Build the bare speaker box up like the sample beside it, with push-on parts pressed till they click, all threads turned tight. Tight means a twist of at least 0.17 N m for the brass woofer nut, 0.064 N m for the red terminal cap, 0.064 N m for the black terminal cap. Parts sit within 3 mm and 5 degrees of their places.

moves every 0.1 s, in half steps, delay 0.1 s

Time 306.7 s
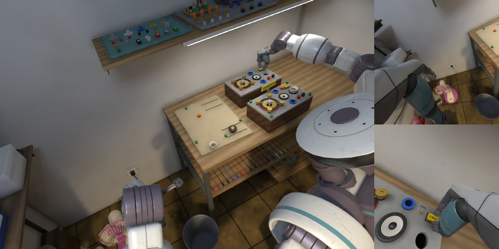C544 R599702580498600502461498592006t521540653i524578655m509556578e689659472 L440660325500600501569501427119t521514652i530370654m506370654e464677216

Rt500499500
Rt500494500i499505500m500500501
Rt500492500i499506500m500499506
Rt500494500m500499507
Ri500501500m500500507
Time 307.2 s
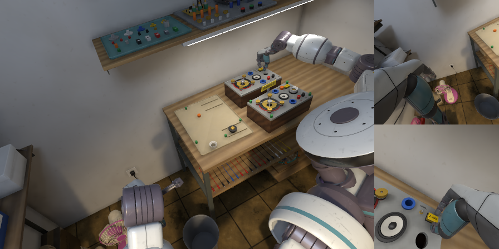C544 R599703580499600502461498592013t521535653i523582654m509556580e689659472 L440660326500600501569501427119t521514652i530370654m506370654e464677216

R500494500m500501505
R500482500m500502504
R500476497m500500503
R501480492m499500503
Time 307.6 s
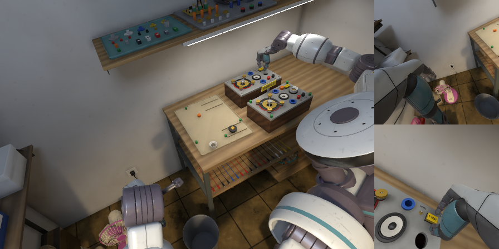C544 R599701580499600502461498592017t521532653i523583654m509556588e689659472 L440660326500600501569501427119t521514652i530370654m506370654e464677216

R506490481499500498500
R509496464496500498500m500500502
R509502464496500498500m500499502
R505508479
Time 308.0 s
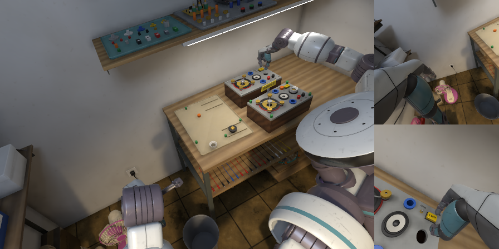C544 R600698576499600501461499592017t521532653i523583654m508556591e692659470 L440660326500600501569501427119t521514652i530370654m506370654e464677216

R502516496
R501526504m500499501
R502530506499500498500
R505538504i499502501m500500501
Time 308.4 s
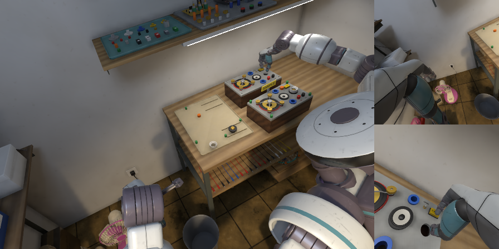C544 R601700573499600501461499592015t521532653i523582654m508555592e693660469 L440660325500600501569501427119t521514652i530370654m506370654e464677216

R506550505
R507558507i499504502
R507562507
R507562507i499506502
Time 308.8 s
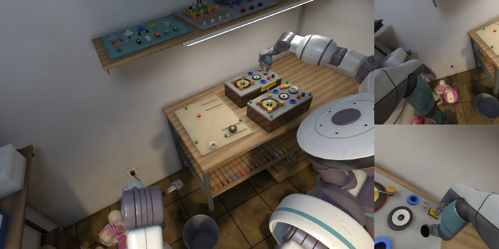C544 R601701574498600503461496592014t521532653i523580653m508554593e694661469 L440660324500600501569501427119t521514652i530370654m506370654e464677216

Ri498508503
hold
Ri498510503
R506552505i498511503
R504536502i498512503
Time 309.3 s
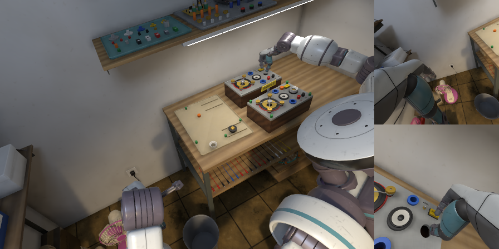C544 R601701574497600504461495592014t521532653i523579654m508554593e694661469 L440660324500600501569501427119t521514652i530370654m506370654e464677216

R503518500i498512503e490492507
R500500500i498512503e490486507
R498482501
R498466501
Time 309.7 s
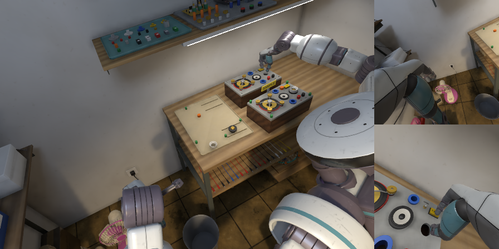C544 R601700573499600501461498592017t521532653i523585656m508554593e694660469 L440660325500600501569501427119t521514652i530370654m506370654e464677216

R491454494i500497499
R479450488t500499500i501493498
R456456477
R432466463500498500500
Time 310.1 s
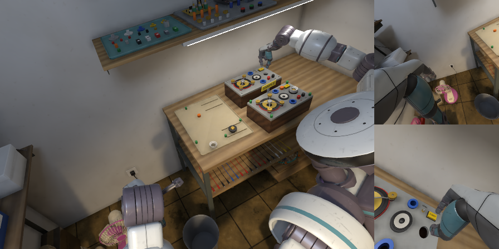C544 R599692572500600500461500592019t521532653i522588656m508555593e692658470 L440660325500600501569501427119t521514652i530370654m506370654e464677216

R413478454i500499499e466486517
R407488449e463480517
R403494447
R404500448500498500500
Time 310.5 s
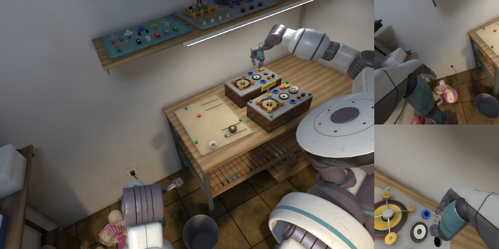C544 R582686563500600500460500592017t521532653i523584655m508555593e685654473 L440660326500600500569501427119t521514652i530370654m506370654e464677216

R404504448
R405508450
R407510449500498500500e445484520
R406510447
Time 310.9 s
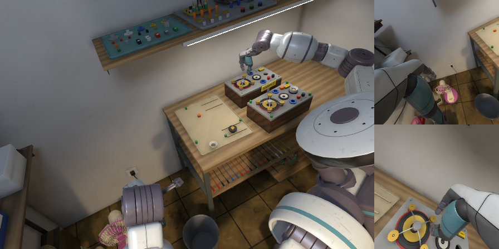C544 R562687552500600500459500591017t521532653i523584655m508555593e675653478 L440660326499600500569501427119t521514652i530370654m506370654e464677216

R406512447498498501500
R405518450
R405518450500498500500e433490516
R407520449e432488514
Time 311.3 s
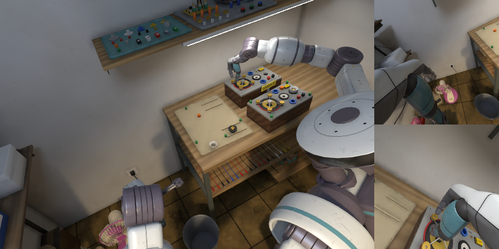C544 R542689541500600499458500591017t521532653i523584655m508555593e663651482 L440660325500600500569501427119t521514652i530370654m506370654e464677216

R407520449500498500500e430492513
R407524449e426498514
R408526450e424496510
R408530450500498500500e426498506
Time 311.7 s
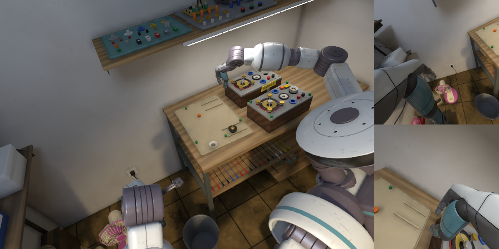C544 R522694530501600500457501590017t521532653i523584655m508555593e647649484 L440660325499600500569501427119t521514652i530370654m506370654e464677216

R408532450e425504505
R411536451e421508503
R412542452500498500500e421508500
R413544454501498502500
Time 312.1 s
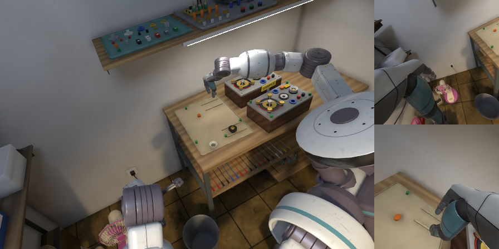C544 R503701519501600499456501590017t521532653i523584655m508555593e630650485 L440660326500600500569501427119t521514652i530370654m506370654e464677216

R423558457
R433566465
R453570475e458524496
R478560486
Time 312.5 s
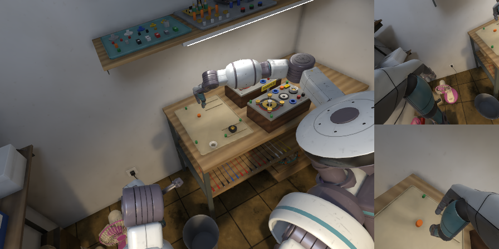C544 R486712510501600500456501590017t521532653i523584655m508555593e614654485 L440660325500600500569501427119t521514652i530370654m506370654e464677216

R496538498
R503518500
hold
R500500500
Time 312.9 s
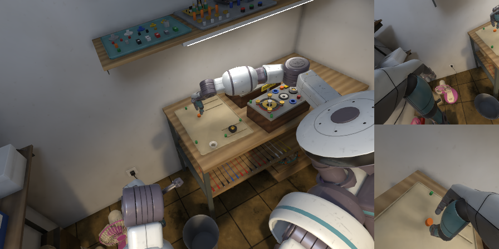C544 R483721508500600500456500590017t521532653i523584655m508555593e611657484 L440660326500600501569501427119t521514652i530370654m506370654e464677216

hold
R497508500
R493522497500498500500
R492532499
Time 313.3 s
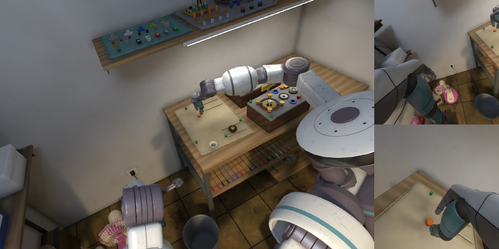C544 R483722508500600500456500590017t521532653i523584655m508555593e611658484 L440660326500600501569501427119t521514652i530370654m506370654e464677216

R494532499
R497524500
R502518499
R502510499
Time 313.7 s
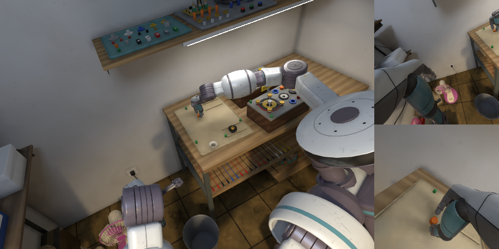C544 R482728508500600500455500589017t521532653i523584655m508555593e610661484 L440660326500600501569501427119t521514652i530370654m506370654e464677216

R500504500
hold
Rt500501500i500499500
Rt500504500i500496500
hold
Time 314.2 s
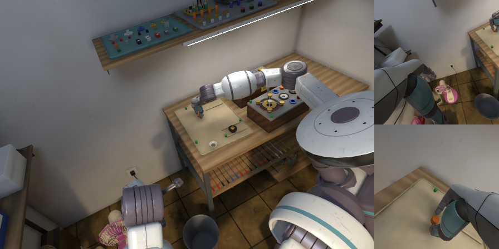C544 R482729508500600500455500589017t521532653i523584655m508555593e610662484 L440660326500600501569501427119t521514652i530370654m506370654e464677216

Rt500504500i500496500
Rt500503500i500496500
Rt500503500i500496500
Rt500503500i500496500
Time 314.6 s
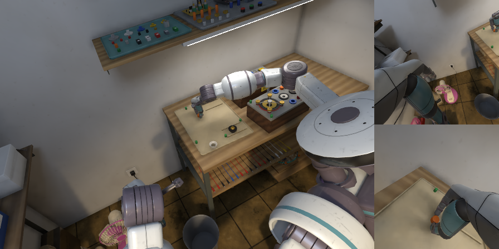C544 R482729508500600500455500589010t521537653i523579655m508555593e610662484 L440660326500600501569501427119t521514652i530370654m506370654e464677216

Rt500503500i500496500
Rt500501500i500499500
Rt501504499i501496499m500500497
Rt501506498i501494498m500499496
R500494500
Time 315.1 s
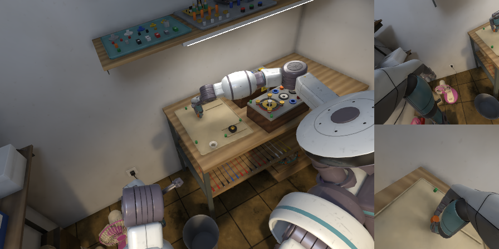C544 R482729508500600500455500589007t521538653i524577655m508555592e610662484 L440660326500600501569501427119t521514652i530370654m506370654e464677216

R500488500t500507498i501493498m500500496
R500482500t500507499m500500496e500484500
R500478500m500500496
R500472500m500500496
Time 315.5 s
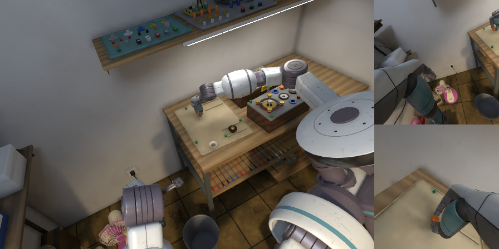C544 R482727508500600500455500589006t521539653i524576655m509554587e610660484 L440661326500600501569501427119t521514652i530370654m506370654e464677216

R500470500
R500480500m500500496
hold
Rm500500496
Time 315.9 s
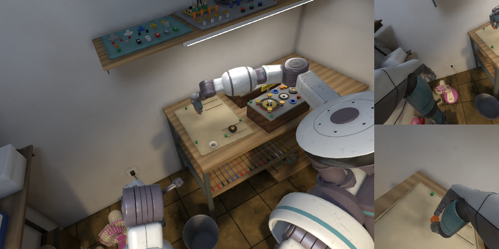C544 R482722508500600500455500589006t521539653i524576655m509554583e610658484 L440660326500600501569501427119t521514652i530370654m506370654e464677216

R500502500
R502496499
R507474503t502507498m500502499
R513448508
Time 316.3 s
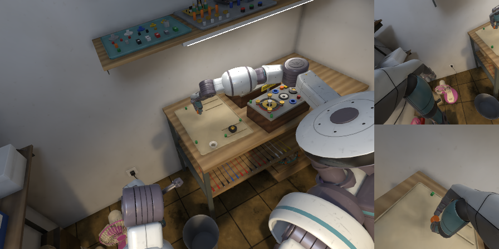C544 R482721508500600500455500589006t521539653i524576655m509554579e610658484 L440660326500600501569501427119t521514652i530370654m506370654e464677216

R531428519e528466502
R550422533e551462503
R570428546e567468504
R581440551e574482504
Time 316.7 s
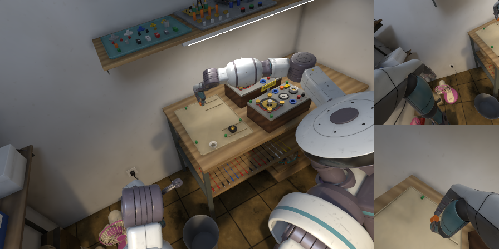C544 R490706513500600500455500589007t522539653i524576655m509556579e617652485 L440660325500600501569501427119t521514652i530370654m506370654e464677216

R586454554e576488502
R587460556497502500500e576492500
R590468556e578496499
R591470558e578498496
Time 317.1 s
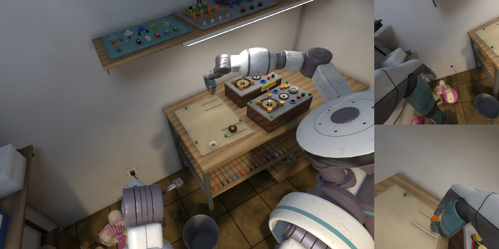C544 R508696525500600499456501590007t522539653i524576655m509556579e633649485 L440660326500600501569501427119t521514652i530370654m506370654e464677216

R594478558e574504494
R592478560e575506491
R593484561e571504489
R593486561e570506487
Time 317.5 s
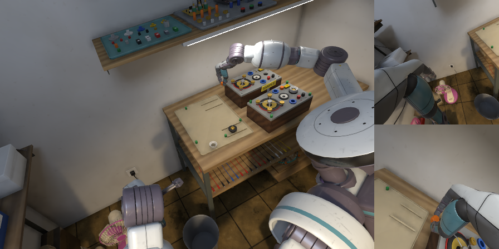C544 R528692537500600499455501590007t522539653i524576655m509556579e649649484 L440660326500600501569501427119t521514652i530370654m506370654e464677216

R594488558e562508487
R594492558500502500500e561510486
R595496560e560512484
R595498560e553508484
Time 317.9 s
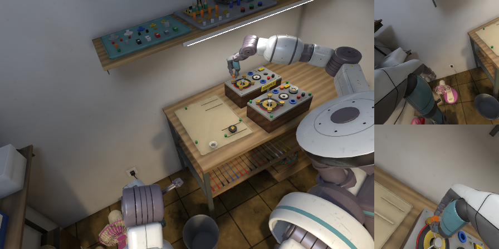C544 R548689550500600499456501590007t522539653i524576655m509556579e663651481 L440660326500600501569501427119t521514652i530370654m506370654e464677216

R595500560
R592500560
R593504561
R595510560500502500500
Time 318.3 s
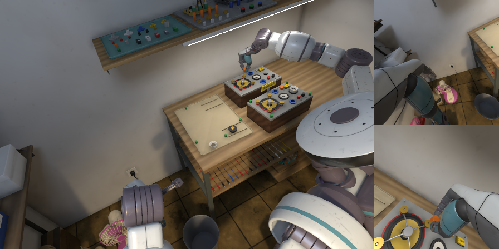C544 R567689563500600499456501590007t522539653i524576655m509556579e674653478 L440660326500600501569501427119t521514652i530370654m506370654e464677216

R592516557e535510487
R584522553e529508489
R557532538500500500500e521508492
R528540519e512508496
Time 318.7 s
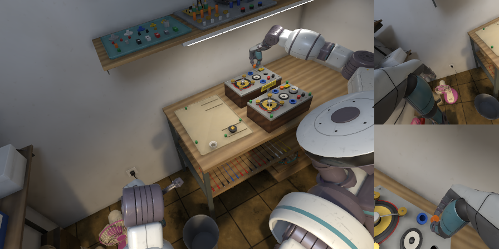C544 R586693575500600498457501590007t522539653i524576655m509556579e681656476 L440660326500600501569501427119t521514652i530370654m506370654e464677216

R507524507
hold
hold
hold
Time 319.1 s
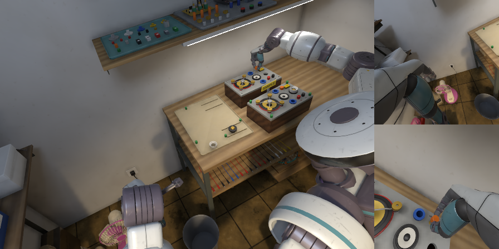C544 R588697576500600498457501590007t522539653i524576655m509556579e682657475 L440660326500600501569501427119t521514652i530370654m506370654e464677216

R502506499500500503500t500508498i501492498
R502512499i501491498
R502514499500500503500t500509498
R500510500
